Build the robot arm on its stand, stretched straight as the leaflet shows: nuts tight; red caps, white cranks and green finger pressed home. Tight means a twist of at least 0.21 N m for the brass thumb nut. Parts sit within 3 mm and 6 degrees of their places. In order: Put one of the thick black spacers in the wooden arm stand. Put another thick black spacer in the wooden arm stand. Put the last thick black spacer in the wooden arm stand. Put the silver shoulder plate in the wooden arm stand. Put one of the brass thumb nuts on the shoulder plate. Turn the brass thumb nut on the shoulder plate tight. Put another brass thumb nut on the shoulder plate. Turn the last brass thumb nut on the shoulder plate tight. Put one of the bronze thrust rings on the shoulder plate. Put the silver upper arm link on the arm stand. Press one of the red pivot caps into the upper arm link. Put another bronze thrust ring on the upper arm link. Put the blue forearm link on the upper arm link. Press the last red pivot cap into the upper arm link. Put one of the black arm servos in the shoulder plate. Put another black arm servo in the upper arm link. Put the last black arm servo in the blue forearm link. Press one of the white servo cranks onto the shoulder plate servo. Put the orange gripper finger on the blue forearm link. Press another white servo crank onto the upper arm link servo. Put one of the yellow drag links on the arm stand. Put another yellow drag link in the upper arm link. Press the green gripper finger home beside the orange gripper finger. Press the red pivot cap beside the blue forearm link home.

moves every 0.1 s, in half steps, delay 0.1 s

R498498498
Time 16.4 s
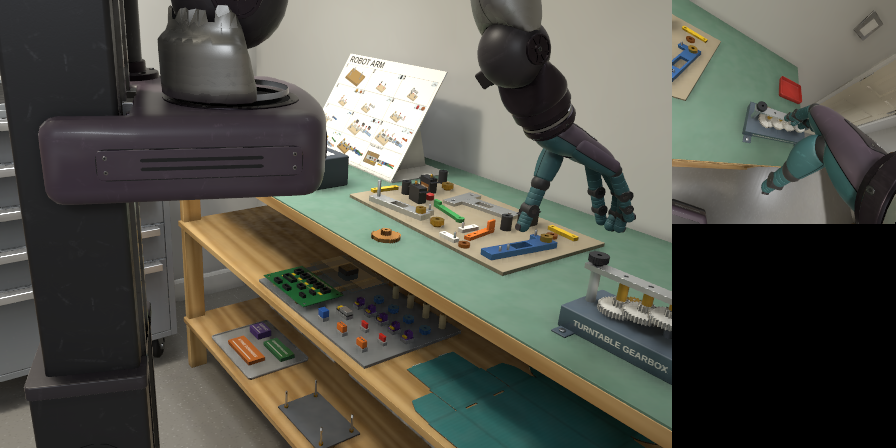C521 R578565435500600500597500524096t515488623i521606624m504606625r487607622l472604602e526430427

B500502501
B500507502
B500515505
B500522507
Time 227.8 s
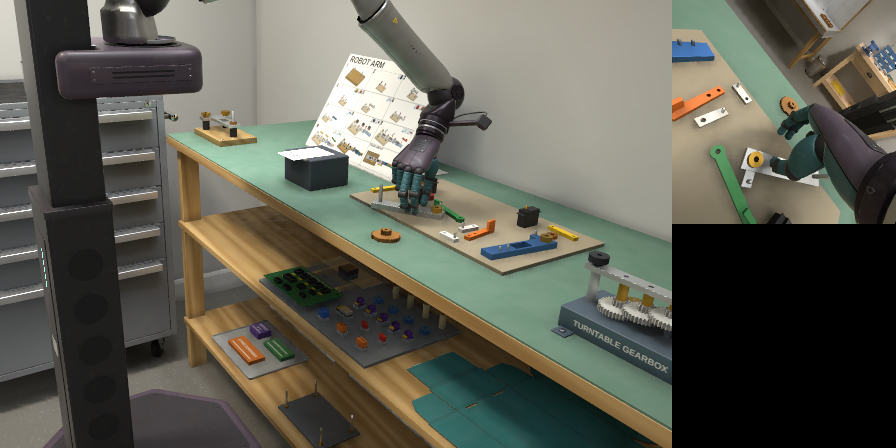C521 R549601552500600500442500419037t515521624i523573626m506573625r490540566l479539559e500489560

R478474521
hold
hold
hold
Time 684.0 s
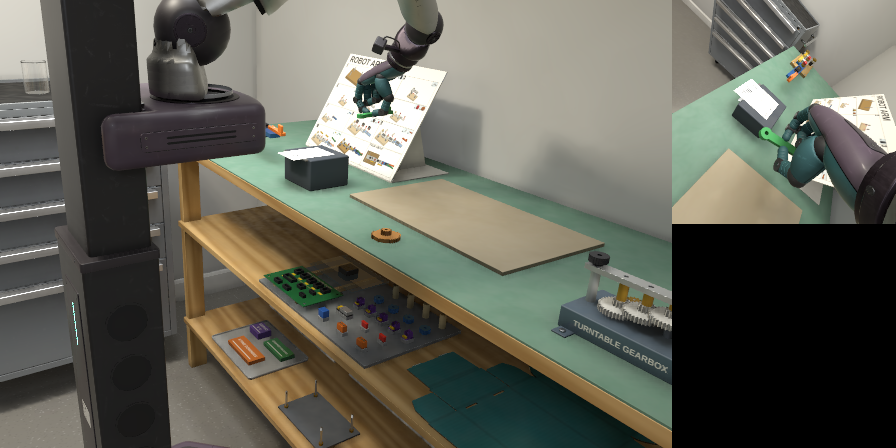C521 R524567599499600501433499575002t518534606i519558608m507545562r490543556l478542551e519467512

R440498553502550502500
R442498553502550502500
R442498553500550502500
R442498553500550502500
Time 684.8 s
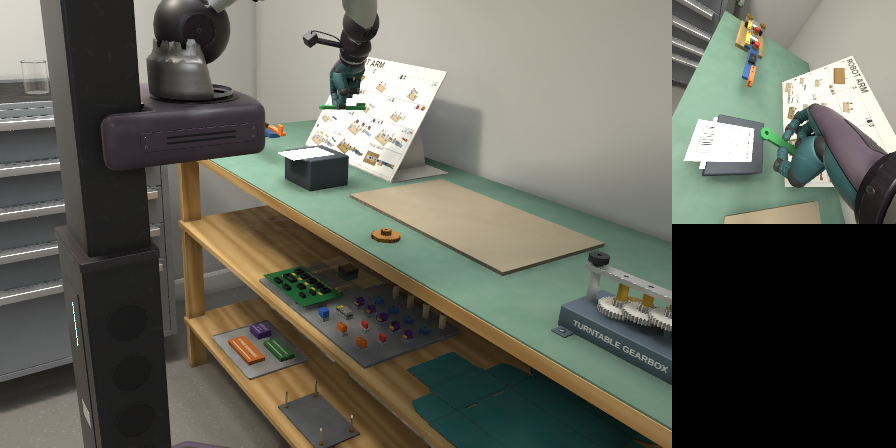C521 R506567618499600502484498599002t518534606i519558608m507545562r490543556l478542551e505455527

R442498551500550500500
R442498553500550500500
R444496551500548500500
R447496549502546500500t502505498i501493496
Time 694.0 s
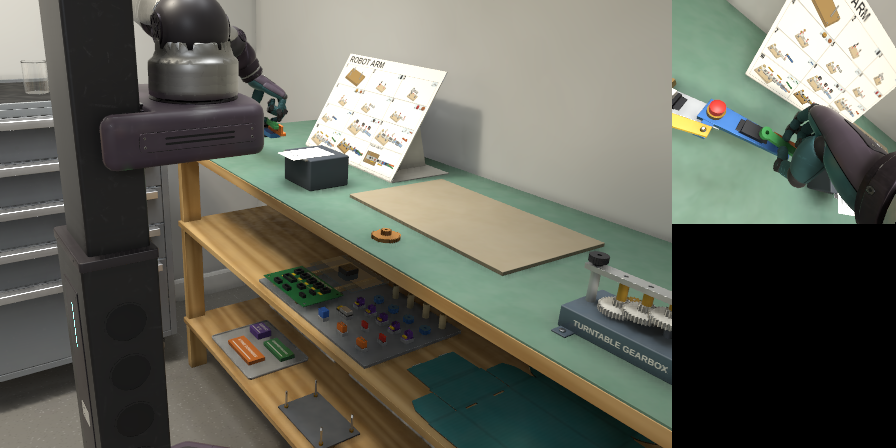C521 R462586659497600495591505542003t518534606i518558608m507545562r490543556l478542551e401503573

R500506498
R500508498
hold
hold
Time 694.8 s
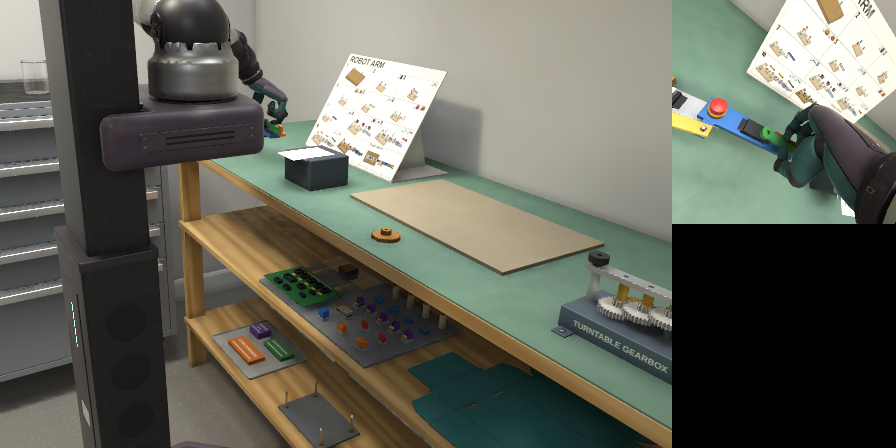C521 R462588660496600495591506542003t517534606i518558608m507545562r490543556l478542551e401504574

hold
R500498498
hold
R498498496
hold
R497498494
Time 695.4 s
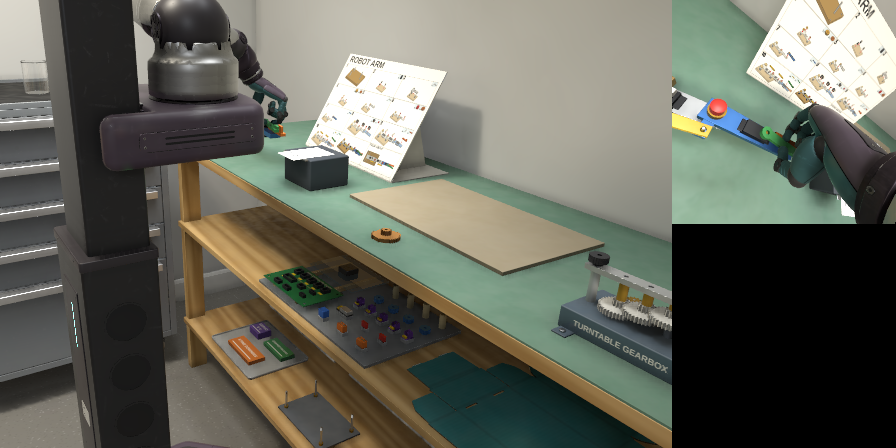C521 R462588660496600495591505542003t517534606i518558608m507545562r490543556l478542551e401504574

R502498496
hold
hold
R502498498
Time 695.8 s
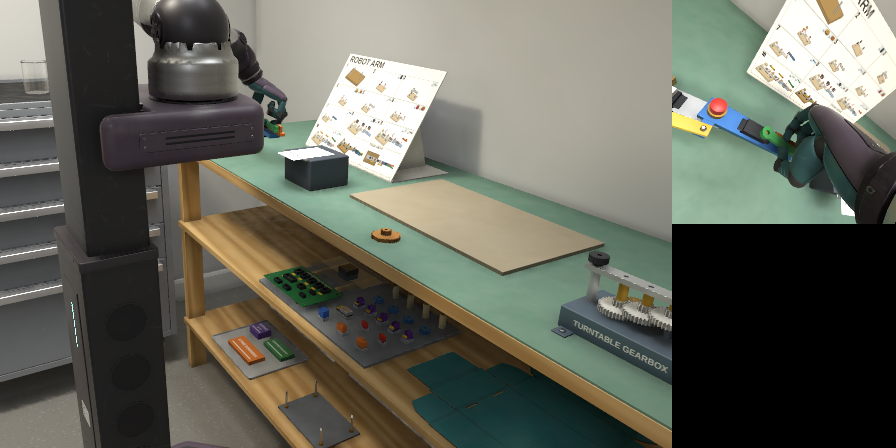C521 R462588659496600495591505542003t517534606i518558608m507545562r490543556l478542551e401504574

hold
hold
hold
R500494496
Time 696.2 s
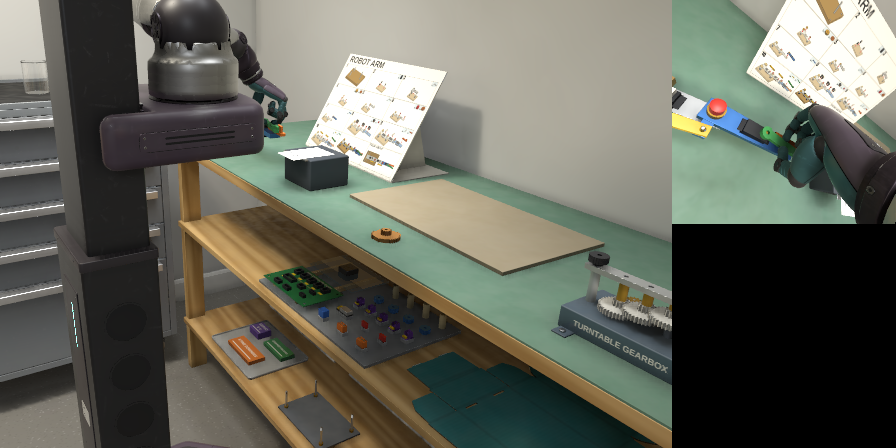C521 R462588659496600495591506542003t517534606i518558608m507545562r490543556l478542551e401504574

R500490496
R500484496
R500482498
R500484498
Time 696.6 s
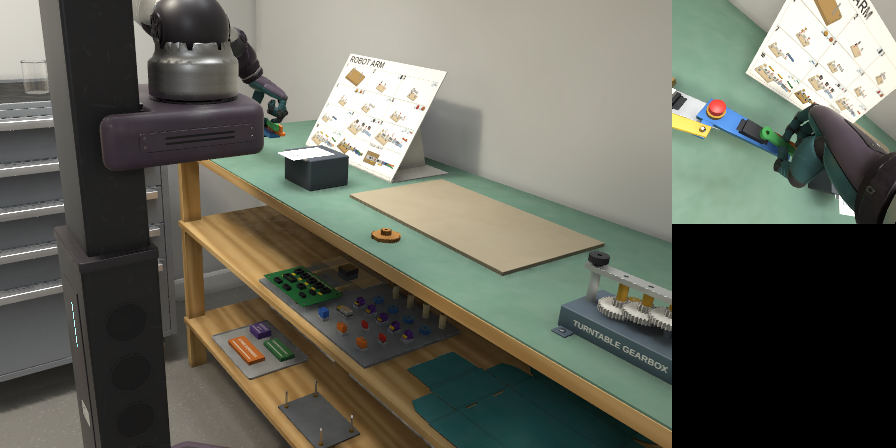C521 R462587659496600495591505542003t517534606i518558608m507545562r490543556l478542551e401503574

hold
hold
hold
hold
R498500496499508494500
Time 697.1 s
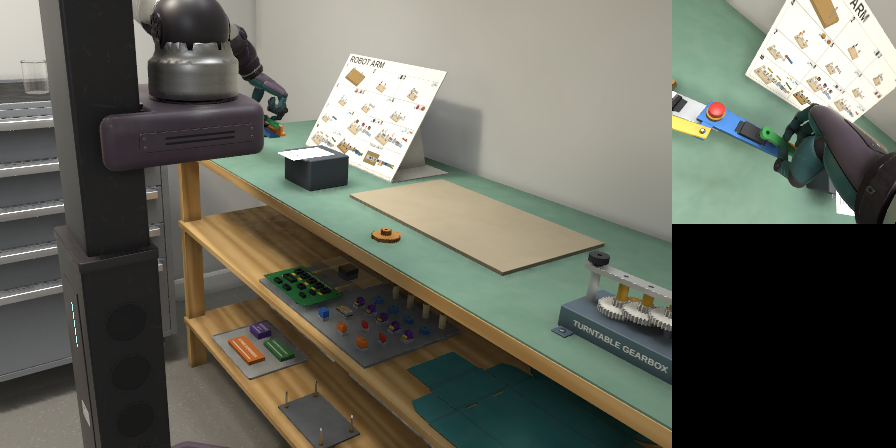C521 R462585659496600495591505542002t517534606i518558608m507545562r490543556l478542551e401502573

R496502496499512490500e488538499
R496506496497512490500
R498506498
R500506498
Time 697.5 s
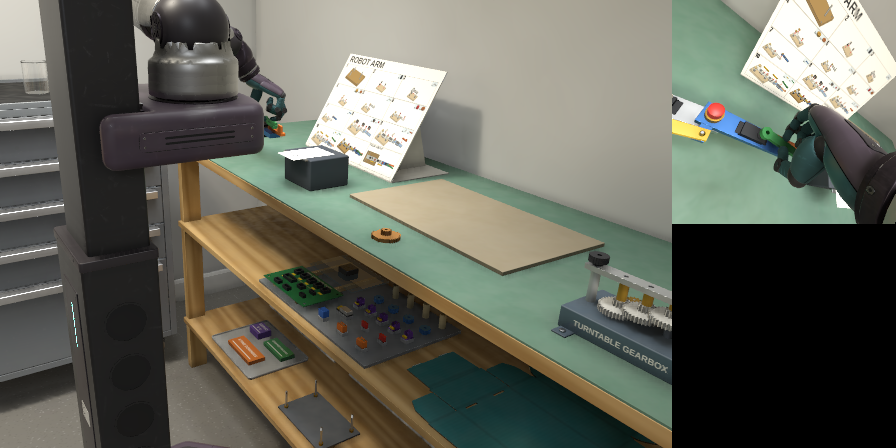C521 R462586659500600494593502537002t517534606i518558608m507545562r490543556l478542551e399506573

R500506498
R500508498
R500508498
Rt501505498
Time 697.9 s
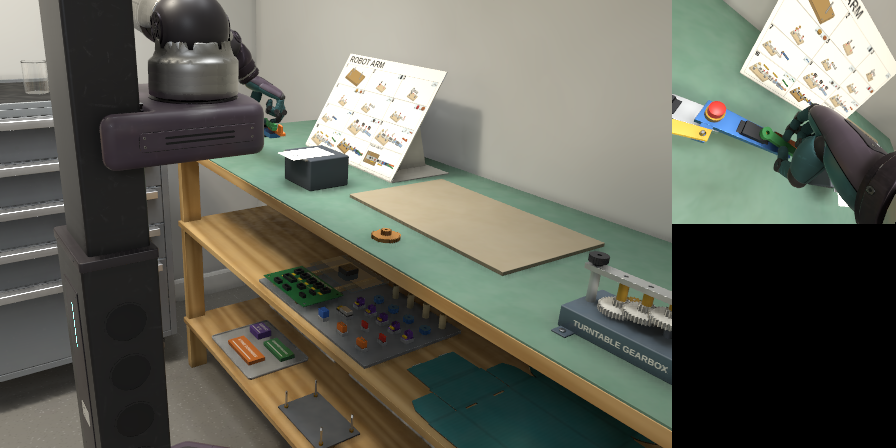C521 R462587659501600494593502536002t517534606i518558608m507545562r490543556l478542551e400508573

hold
hold
hold
R502498498500498500500
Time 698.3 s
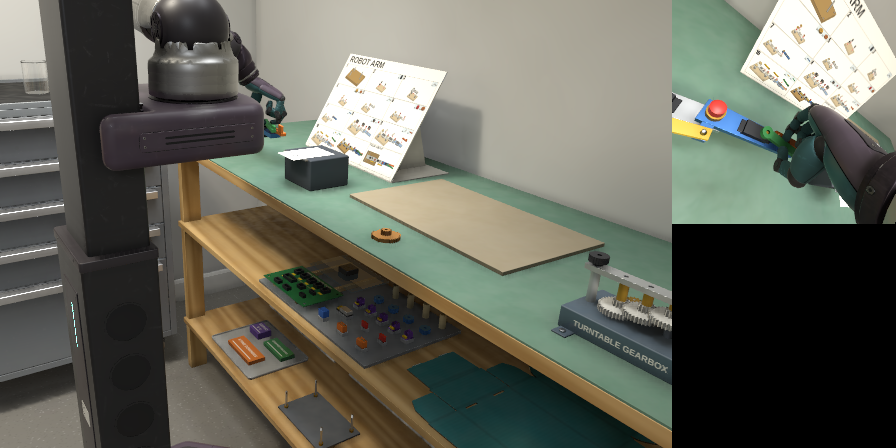C521 R462588659501600494593502536003t518534606i518557608m507545562r490543556l478542551e400508574

R502498498500494500500
hold
hold
hold
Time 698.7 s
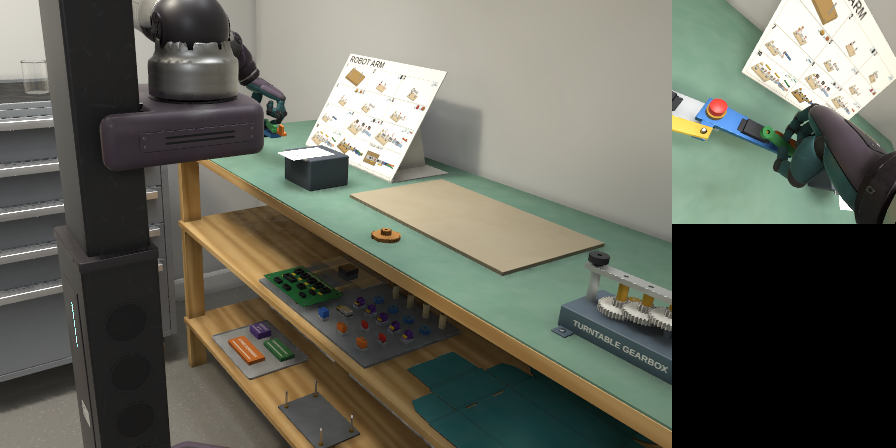C521 R462588660501600494592502538003t518534606i518557608m507545562r490543556l478542551e400508574

hold
Rt500503499i501497498
Rt500499500i500499500
Rt500498500i500502500
Rt500496500i499504500
hold
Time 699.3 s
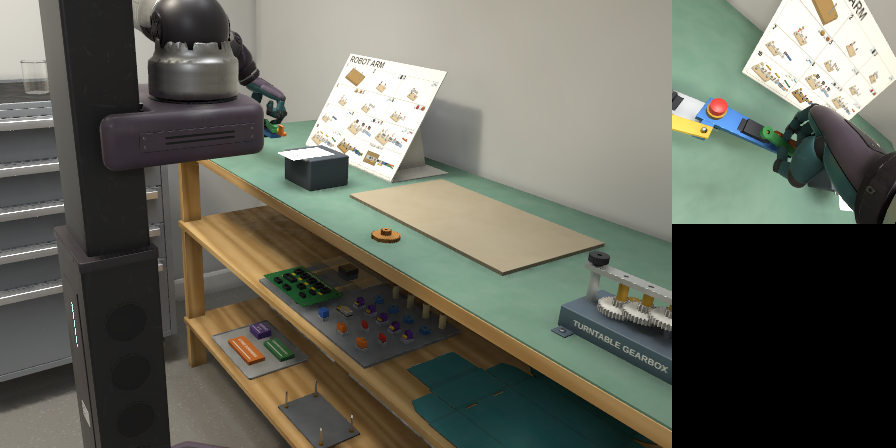C521 R462588659501600494592502539004t518533606i518558608m507545562r490543556l478542551e400508573

Rt500499500i500503500m500500501r500500501l500500501
Rt500501500m500499505r500500503l500499504
R500494498m500498507r500499504l500499503
R500486498t500501500m500498508r500498506l501498505
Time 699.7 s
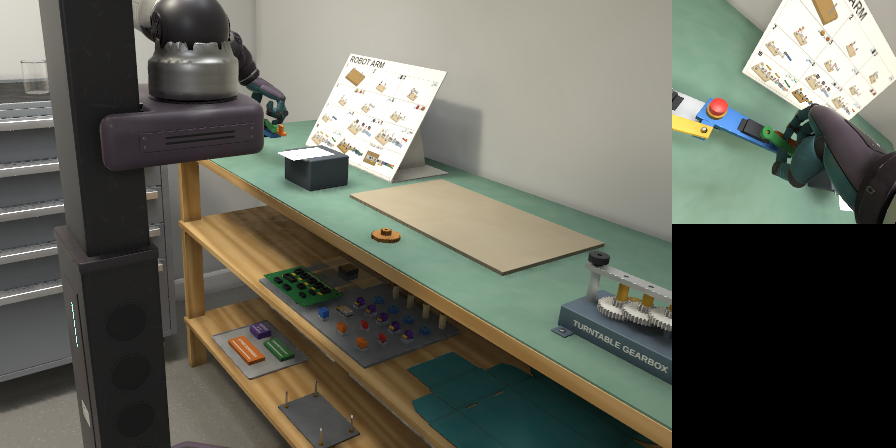C521 R462588659501600494592502539008t518530606i518562608m507545564r490542557l478541552e400508573

R500474498m500500506r500499504l500500503
R500472496m499500504r500501503l500500503
R502478496r500500502l500500502
Rm500500502r500500502
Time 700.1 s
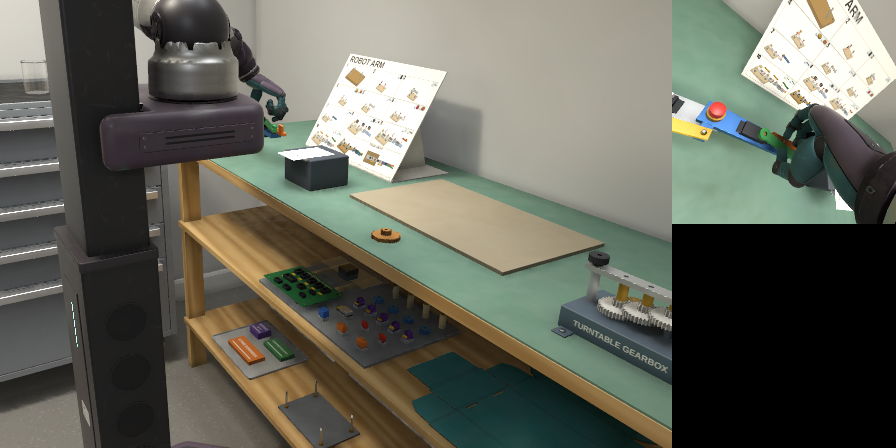C521 R462585660501600494592502539007t518531606i518562608m506543573r490541563l478540557e400506573

hold
Rr500500502l501500501
Rr500499501
R500498498502498500500t500505500i500495500r500499501l501499501
R498498500502490502500
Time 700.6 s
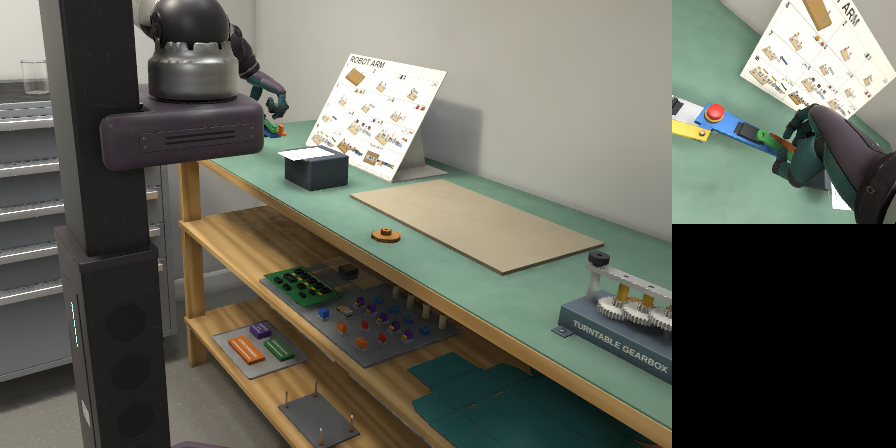C521 R462584659501600494592502539007t518531606i518563608m506543574r490541565l478540559e400505573

R496500500502478502500i501495500
R496498504502464502500
R496500504500456502500t500501500i500498500e510462499
R499498506502452502500t500501500
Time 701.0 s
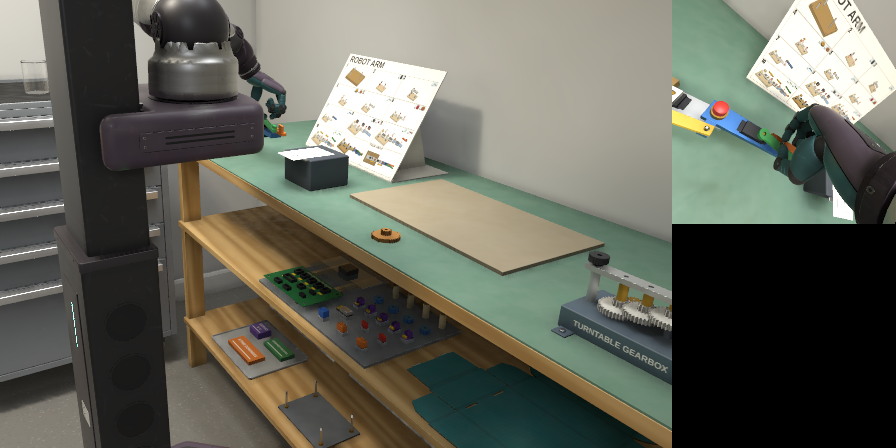C521 R462584660500600495588502548000t518536606i519557608m507543574r490540566l479539559e400502573

R499498506502450502500t500499499i500498499m500500499
R499498506502450504500t500502498i501496497m500500498r500500498l500500498
R497498506502448504500t500501500i500500499m499500500r500500501l500500501
R497498506502448504500i500502501m500500501r500500501l500500501
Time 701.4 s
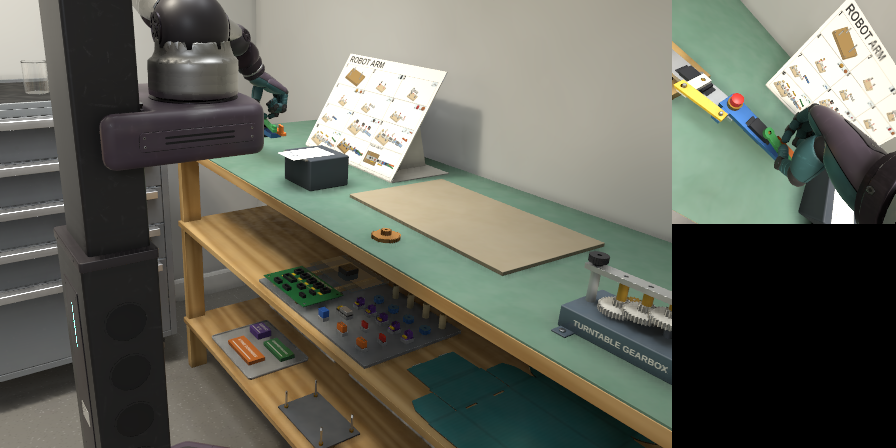C521 R461584662501600495571503570000t518537606i519555607m507543573r490540565l479539559e404493573

R497498506502448502500r500500501
R497498506502450502500
R497498506502450502500
R497498506502450502500
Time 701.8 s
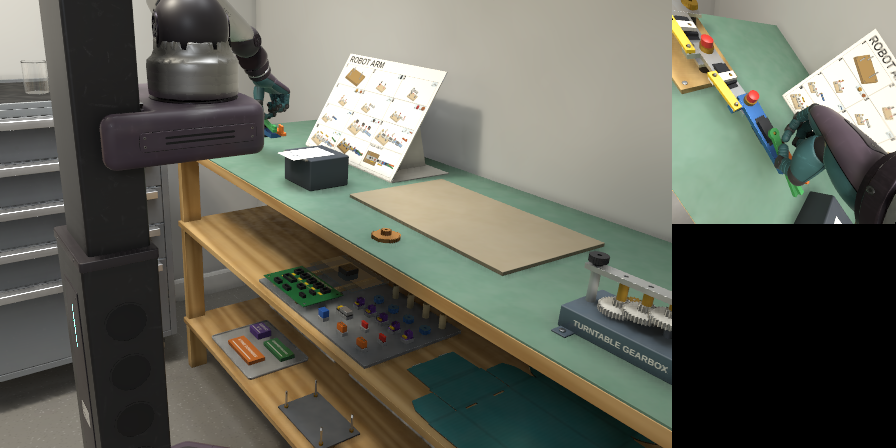C521 R461585663500600496548503587000t518538606i519556608m507543574r490540566l478539560e417481575

R497496506502448502500
R497496506502448502500
R497494506502448502500
R495494509502448504500e621490500
